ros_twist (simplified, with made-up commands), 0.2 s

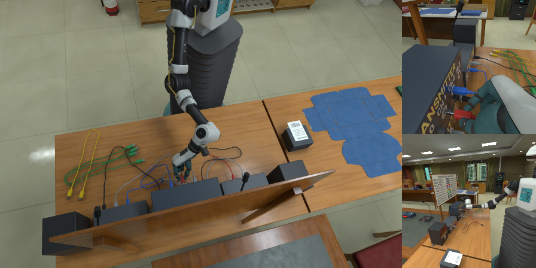R 474 -620 165, 48 -36 -80, -59 -80 0, 1, tips 14 35 125, 16 59 126, 6 45 62, -10 43 56, -22 42 50. Base. Camera 699 -850 1231, -27 37 -89, 70 71 8

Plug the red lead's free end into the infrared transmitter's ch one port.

twist: {linear: {x: 0.035, y: -0.009, z: 0.007}, angular: {x: 0.00, y: 0.00, z: 0.00}}
gripper: {position: 0.000}
thumb: {thumb_x: 0.001, thumb_y: 0.011, thumb_z: -0.005}
index: {index_x: 0.002, index_y: -0.015, index_z: -0.005}
middle: {middle_x: 0.000, middle_y: 0.000, middle_z: 0.000}
ring: {ring_x: 0.000, ring_y: 0.000, ring_z: 0.000}
little: {little_x: 0.000, little_y: 0.000, little_z: 0.000}
cmd_vel: {linear: {x: 0.000, y: 0.000}, angular: {z: 0.00}}
